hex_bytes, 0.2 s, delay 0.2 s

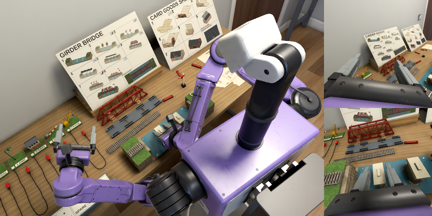R -89 893 532, -53 57 63, 76 0 65, 44. L -350 681 422, -12 9 99, 93 36 8, 94. Base. Camera 964, -7 81 59, 100 9 0

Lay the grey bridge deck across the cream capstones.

8F286084D9328007277587FE7FD7FE800800800000800800800
